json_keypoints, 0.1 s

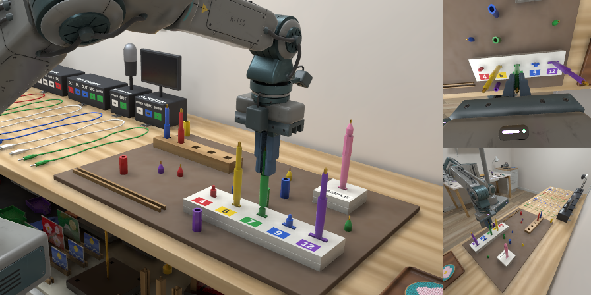R 398 -418 936, 0 0 -100, -23 -97 0, 9. Camera -398 -722 1281, 84 41 -35, 45 -89 3
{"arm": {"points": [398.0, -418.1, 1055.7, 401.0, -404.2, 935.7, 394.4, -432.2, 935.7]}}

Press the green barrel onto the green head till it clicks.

{"arm": {"points": [398.1, -418.4, 1048.6, 400.0, -408.5, 928.6, 395.4, -428.0, 928.6]}}
